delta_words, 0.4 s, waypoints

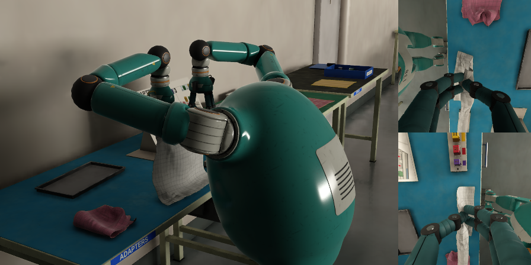R 1 447 1760, 1 100 0, 86 -1 -51, 0, tips 0 -2 142, 12 6 145, -12 6 145. L -123 443 1567, 2 100 0, -85 2 52, 0, tips 0 4 141, 12 -8 145, -12 -6 145. Base. Camera 1481, 0 28 96, 100 2 0

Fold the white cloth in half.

R left 59 down 52 away 34 tipleft 1t500515492i500485493m500485493 L left 59 down 54 away 35 tipleft 1t500486493i500514494m500514493 B500500500
